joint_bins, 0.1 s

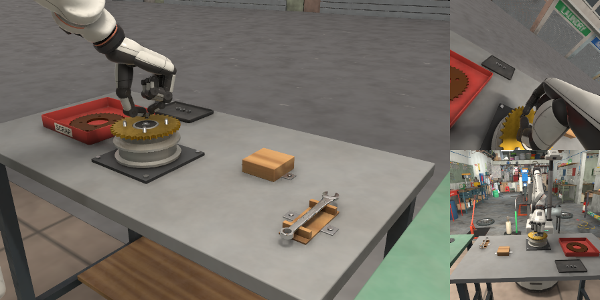R joints -4 -3 125 -24 23 20, 592 39 88, 3 1 -100, 99 -11 3, 0, tips 24 52 155, 26 79 157, 9 64 89, -15 61 80, -31 60 73. Torso joints 409. Base. Camera 18 -751 409, 66 64 -39, 69 -73 -1

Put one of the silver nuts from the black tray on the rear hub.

123 129 127 102 137 163 0 128 128 128 128 128 128 128 128 128 128 128 128 128 128 128 128 128 128 128
